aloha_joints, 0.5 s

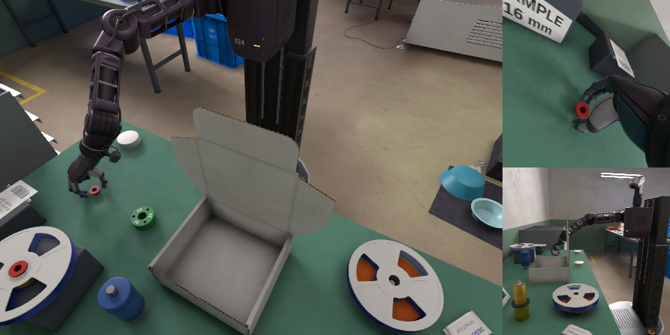R joints 88 20 -124 57 -114 48 -95, 671 -180 17, 0 0 -100, 90 -44 0, 38, tips 13 14 105, 20 64 106, 5 64 105, -8 34 56, -18 33 50. Torso joints 612. Base. Camera 853 434 617, -57 -34 -74, -50 87 -1
[1.537, 0.354, -2.165, 0.991, -1.997, 0.841, -1.664, 0.47, 0.013, 0.014, 0.105, 0.020, 0.064, 0.106, 0.005, 0.064, 0.105, -0.008, 0.034, 0.056, -0.018, 0.033, 0.050, 0.612, 0.000, 0.000, 0.000]

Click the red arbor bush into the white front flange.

[1.537, 0.354, -2.165, 0.991, -1.997, 0.841, -1.664, 0.14, 0.012, 0.023, 0.105, 0.020, 0.053, 0.106, 0.005, 0.055, 0.105, -0.008, 0.034, 0.056, -0.017, 0.033, 0.050, 0.612, 0.000, 0.000, 0.000]
